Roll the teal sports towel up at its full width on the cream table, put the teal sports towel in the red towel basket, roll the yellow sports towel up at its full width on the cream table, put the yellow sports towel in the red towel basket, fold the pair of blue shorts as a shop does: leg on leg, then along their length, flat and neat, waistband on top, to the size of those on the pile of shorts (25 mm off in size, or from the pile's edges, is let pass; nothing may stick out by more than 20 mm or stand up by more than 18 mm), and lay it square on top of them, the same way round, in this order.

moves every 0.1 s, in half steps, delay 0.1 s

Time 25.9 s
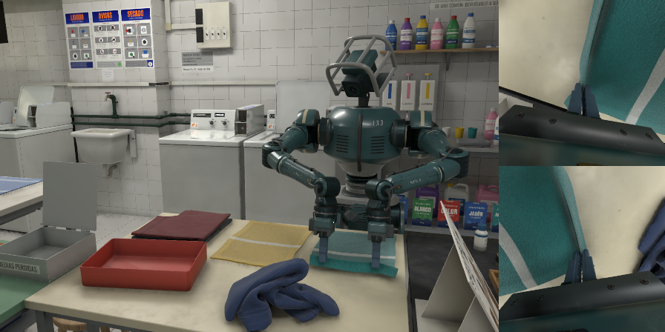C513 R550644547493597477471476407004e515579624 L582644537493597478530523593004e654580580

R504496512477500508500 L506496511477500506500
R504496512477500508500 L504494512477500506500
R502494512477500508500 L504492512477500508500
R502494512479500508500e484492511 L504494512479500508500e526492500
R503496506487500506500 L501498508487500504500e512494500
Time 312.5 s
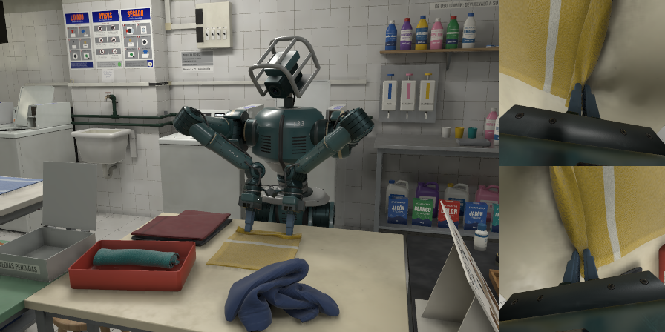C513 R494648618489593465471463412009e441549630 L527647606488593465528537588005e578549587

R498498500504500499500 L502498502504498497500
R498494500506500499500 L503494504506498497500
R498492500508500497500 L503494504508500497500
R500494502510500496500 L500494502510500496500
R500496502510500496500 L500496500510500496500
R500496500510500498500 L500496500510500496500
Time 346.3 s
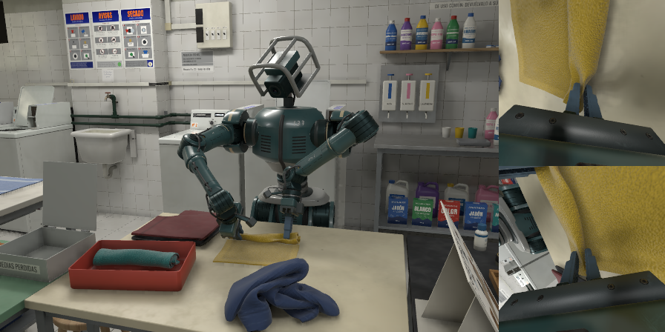C513 R487644599520574564477567429018e444573626 L525646598486590459528543586009e582551586

R496492488487500504500
R496488487485500505503
R495486485483500505500
R496488487481500507503
R497486492479500508500
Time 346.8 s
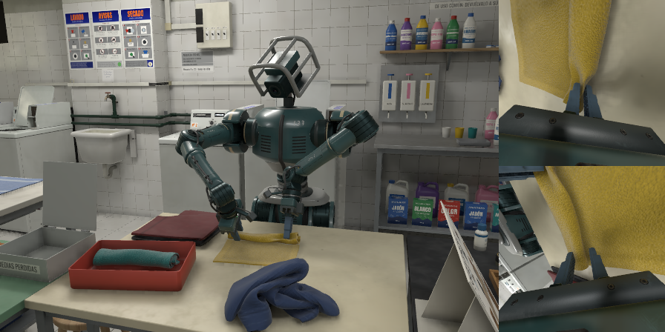C513 R486642596518582555476558422028e442568627 L525647598486590459528543586009e582551586

R500486498477500508500
R500484500477500508500e480456515
R500484498477500508505
R500482498475500508500
R500484500475502508500
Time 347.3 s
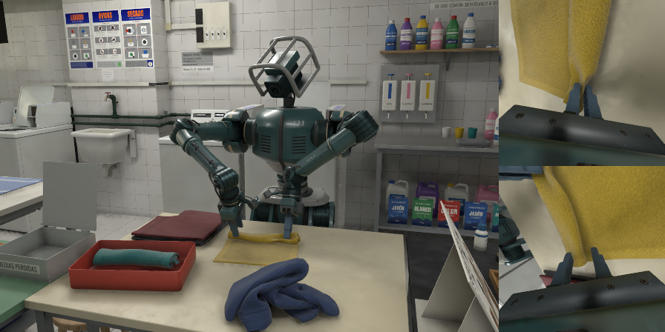C513 R486638595511593535472536411036e436556632 L525647598486590459528543586009e582551586

R503488508473502511500
R507492515471500511504
R508494521469500511500
R508494521469500511500e493454521
R508494521467500511500e501452518
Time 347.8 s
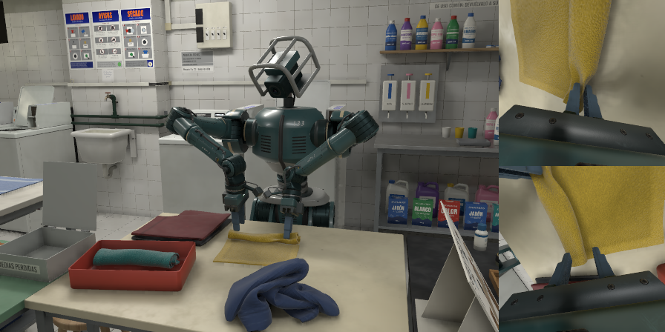C513 R487635598503599512470512405040e432549636 L525646598486590459528543586009e582551586

R507494519469500511503e508456513
R508498521473500509500
R508506521475500508500
R508508521477500508500
R508508521479500508503
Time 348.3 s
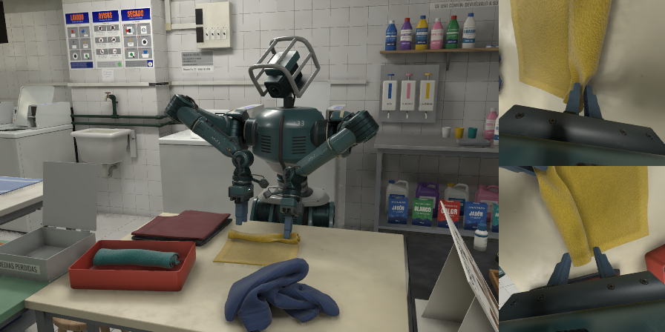C513 R488635604495599485470484406043e434538639 L525646598486590459528543586009e582551586

R506508521479500508500
R505508519479500508500
R504506512487502504500
R503504504494502503500
hold
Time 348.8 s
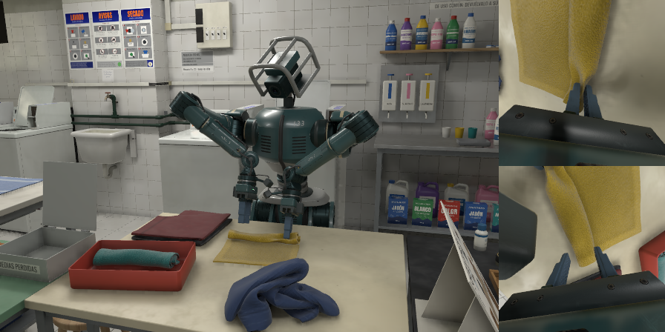C513 R490637609490594468471466410046e438537637 L525646598486590459528543586009e582551586

hold
R496524499490500504504
R496544499481500507503e508546472
R498542500485498505500e500554478
R500524500e490540489
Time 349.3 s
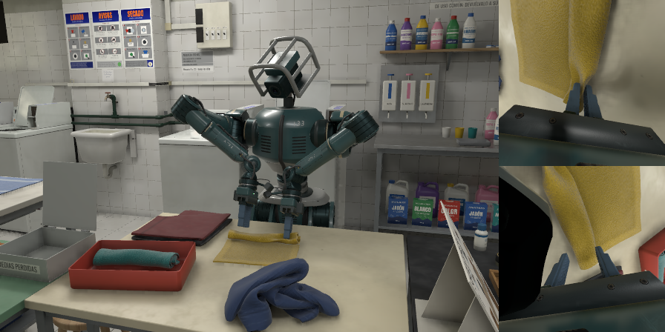C513 R490642609487591460473458414049e439544633 L525647598486590459528543586009e582551586

R498516500502500500500e486530498
R500516498504500499485e488528498
R499516496506500497500e484524503
R496510490506500497481e487520504
R496508490502500500500e488514504
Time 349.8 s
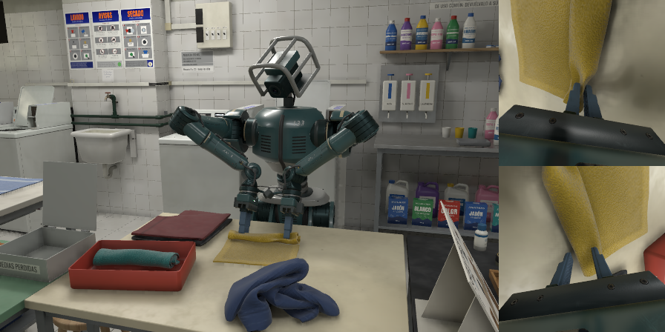C513 R490646608488591461472460413030e435551633 L525647598486590460528543586009e582551586

R499506494496500503500e501510496
R499504496
hold
hold
R500500500500500500490
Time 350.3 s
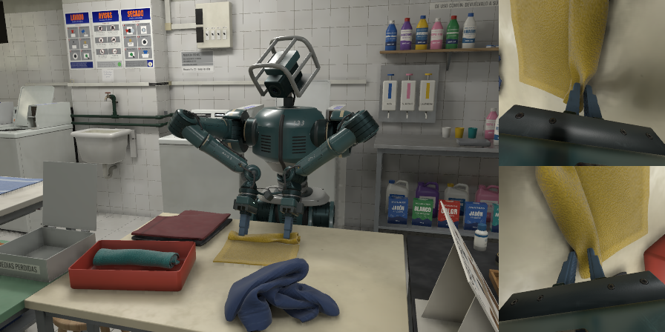C513 R489647607487591460473458413022e436552633 L525646598486590460528543586009e582551586

R500500500500500500490
R498500500500500500491
hold
R498502498500500500497
R500502498
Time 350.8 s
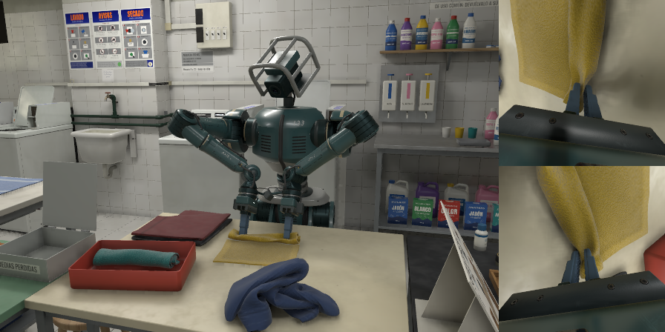C513 R489647607487591460473458413007e435552633 L525646598486590459528543586009e582551586

hold
R500500500
R500500502
hold
hold
hold
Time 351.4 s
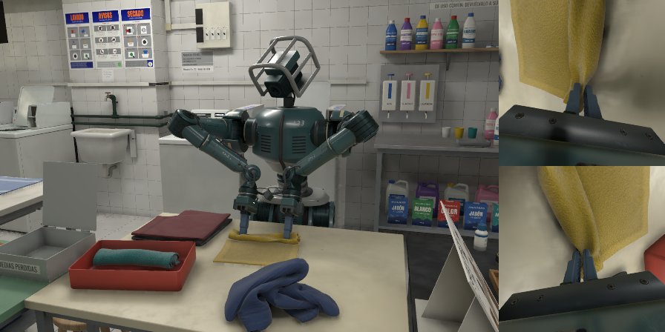C513 R489647607487591460473458413007e435552633 L525646598486590459528543586009e582551586

R500498502504500497500 L502502502505498495500
R503494506508502497500 L505500505511498494500
R507492517513502496500 L507500515517498493500
R513492530519500493500 L508500523521500492500
R514492536523500490500 L509498527525500492500
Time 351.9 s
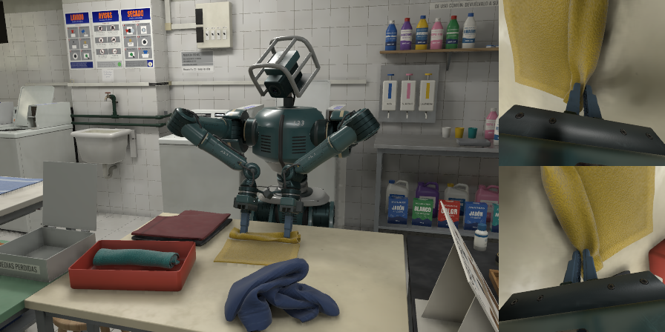C513 R490646609489594467471465411006e435551634 L525646599489594466528535589009e582550586

R512492537525500492500 L511498527527500491500
R508492523527500491500 L507498517529500489500
R503492508529500491500 L503498506533500489500
R500494498533500489500e487498510 L502496500535500488500
R499494496533500489500 L500496500535500490500
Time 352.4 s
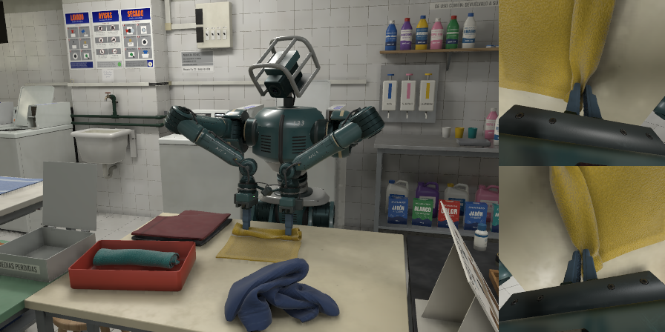C513 R492644615496599490469489405006e432549636 L527645603498599490530510595008e586548587

R499492496533500489500 L500496500535500490500
R500492500533500489500 L500494498535500490500e506516497
R500494498529500489500 L499496496531500491500
R499494494527500489500 L497496494527500491500
R496496490525500490500 L499496492525500492500
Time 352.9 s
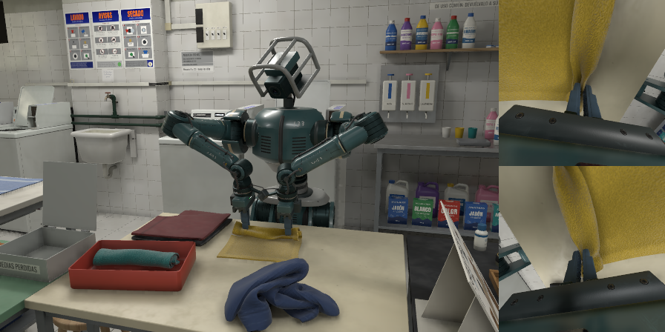C513 R492642614507598520470521407006e429554637 L526643602507598521529478593008e589553585

R496496490525500492500e505518491 L499498492525500492500
R496496490523500492500e510516488 L499498492525500492500
R496496488523500492500 L498498490525500492500
R496498487523500492500 L496498487523500492500
R495498481523500492500 L495498485523500492500
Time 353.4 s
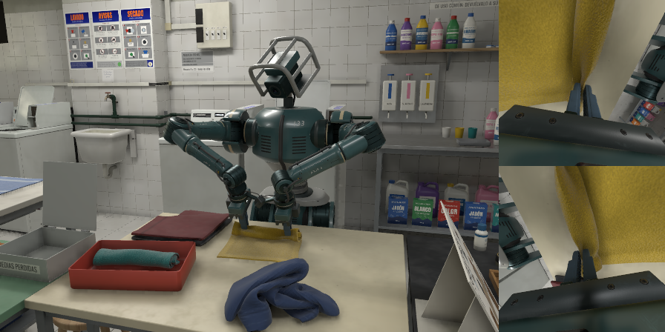C513 R491641612513591539472541413006e430558635 L526642600513591540527458587007e587559584

R492498479523500492500 L495498483523500492500
R490500477523500492500 L494500479523500492500
R489504469523500492500 L491504471525500492500
R488508463523500492500 L490508467525500492500
R489512469517500495500 L493510473517500493500
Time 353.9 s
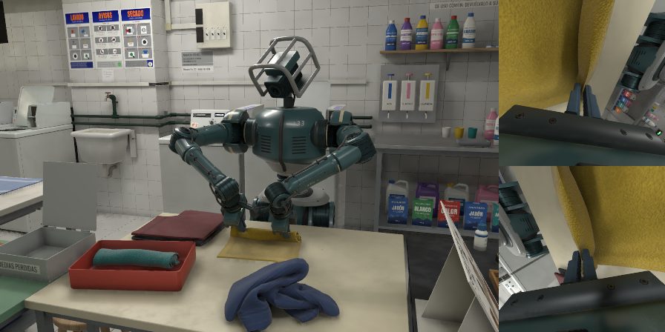C513 R489641604519578559476562425006e438569629 L524642593520578560523437574007e578570584

R492514479510500498500 L495510483510500496500
R494516487504500499500 L496510488506500499500
R496514487504500499500 L496510490504500499500
R496510490 L499506492
hold
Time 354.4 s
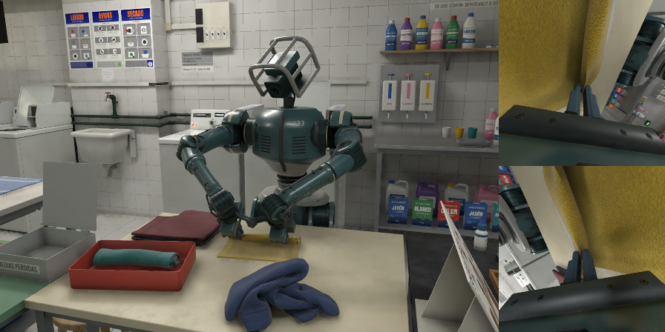C513 R487644600521574564477567430006e443574627 L523644590521574564522432570007e574574585

hold
hold
R496500499500498500506
R493500495498498500516
R494498491494500501500e500490498
R496494488492500503507e498484500
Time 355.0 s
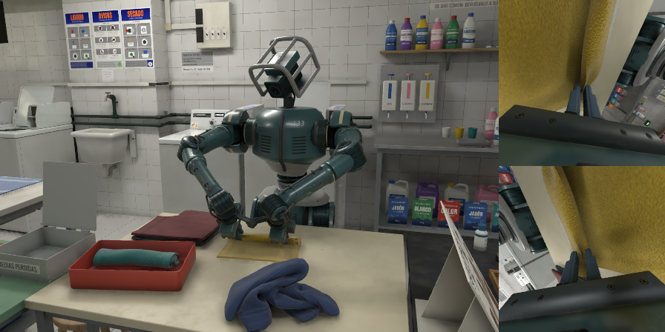C513 R487645599520575563478566429022e443574627 L523645590521574564522433570007e573574585

R496490488487500504500e492474501
R496490488485500505503e487472506
R496488487483500505500e483474507
R498488486481500507500e485474509
R498486490479500508500
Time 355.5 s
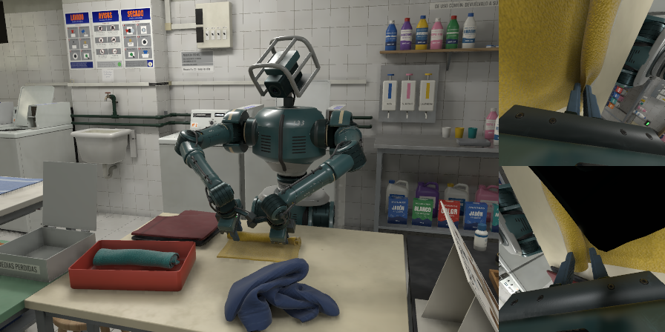C513 R486642596517582555475557422028e441569628 L523645590521574564522433570007e573574585

R499484496477500508505
R500484500477500508500
R500482500475500508503
R500482500475500508500
R500484502475500508500
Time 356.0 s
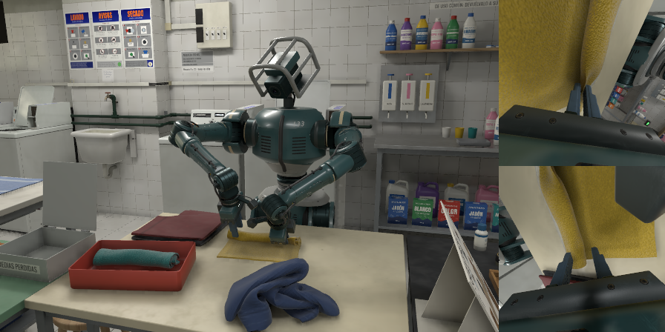C513 R485638595511593536472538412036e435560631 L523644590521574564522433570007e573574585

R503488508475500510500
R505492515471500511504e485456521
R508494521469500511500
R508494523469500511500
R508494521469500511500
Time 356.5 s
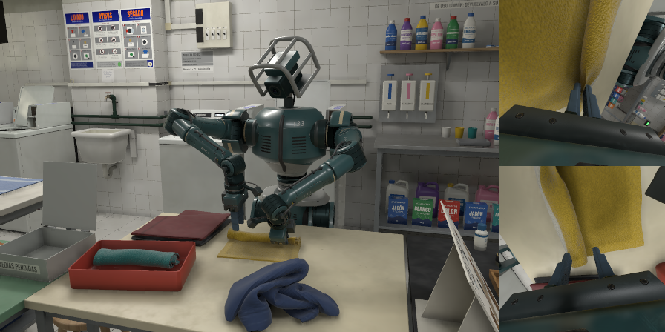C513 R486635598503599511470512405040e431550636 L523644590521574564522433570007e573574585

R507494519469500509503
R508498521471500509500
R506506521475500508500
R507510519477500508500e516480497
R507510519477502508503
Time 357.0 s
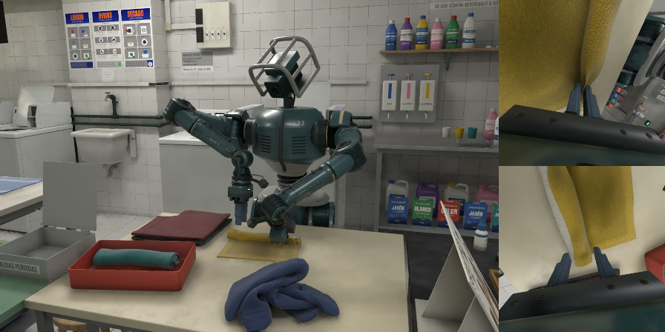C513 R488635604495599485471484406043e431542640 L523645590521574564522433570007e573574585

R508508521477502508500
R505506519479500508500
R504504512
R501502504496500503500
hold
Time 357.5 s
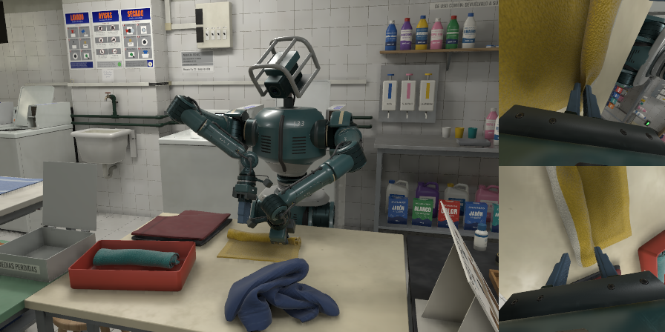C513 R490637608490594467472466410046e435540638 L523644590521574564522433570007e573574585

hold
R499524496490500504508
R499542494481502507507
R499540496
R500526498494500501500
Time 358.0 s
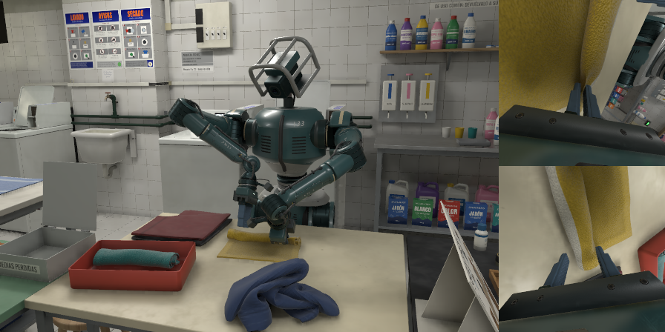C513 R490641608487591461472459413053e437543634 L523645590521574564522433570007e573574585

R500518500500500500500
R500516500502500500483e493522497
R499514494506500499500e486522500
R497512492508500497480e481520505
R497508492502500498500e488514504
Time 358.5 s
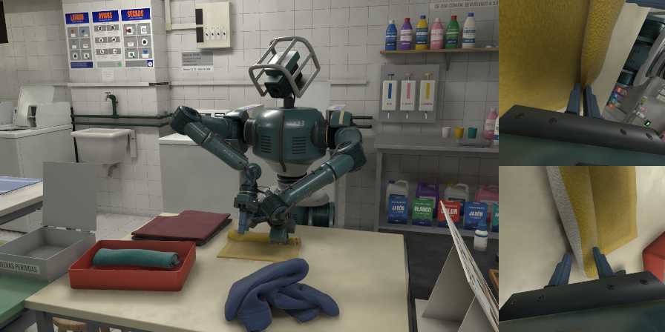C513 R490646607487591461472459413032e436550633 L523644590521574564522433570007e573574585

R497506494496500501490 L500502500
R500502498494500503490
R500502502498500502491
R500502502500500500492
R498502502500500500493
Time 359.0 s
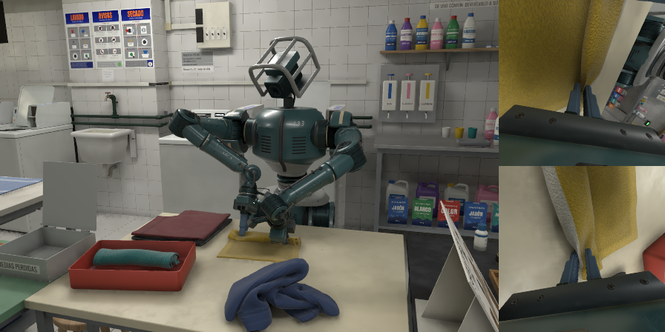C513 R489647606487591460472458414013e436551633 L523645590521574564522433570007e573574585

R498502502500500500494
R498502502502500500494
R500502502502500500494
R500502500500500500494
hold
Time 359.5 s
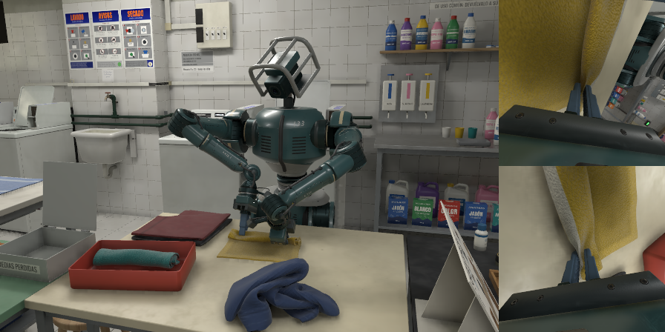C513 R489647606487591460472458414011e436551633 L523645590521574564522433570007e573574585

hold
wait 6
L497498496500500500510
L497496494498500500515
L494496491496500501500
L496494488492500503507e500486498
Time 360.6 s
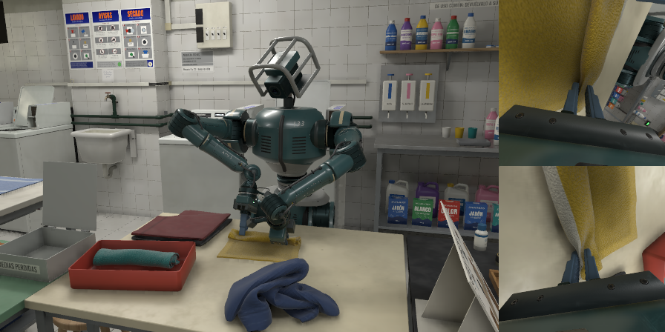C513 R489647606487590459472457414011e436551633 L522644589521574564522433571018e573574585

L496492487487500504500e506476497
L496490487483500507503e513472496
L496488487483500507500e515474495
L496486487483500505503e514474498
L497486492479500506500e520464499
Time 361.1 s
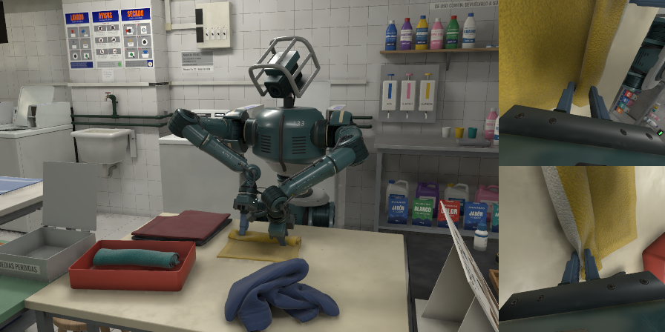C513 R489647606487590459472457414011e436551633 L521642586517582555525442578028e575569585

L500486498477500508500
L502484498475500508500
L500484498477500508505
L498482500477500508500
L500482502475500508500
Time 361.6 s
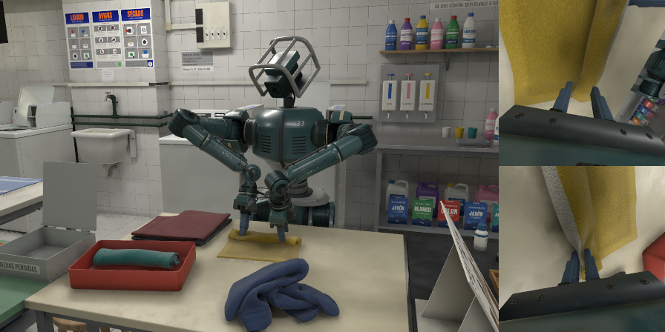C513 R489647606487590459472457414011e436551633 L521638585511593535528463589036e583558585

L503488508471500509500
L505492515469500509504
L506494521469500509500e518454511
L506492521469500509500
L506492521469500509500
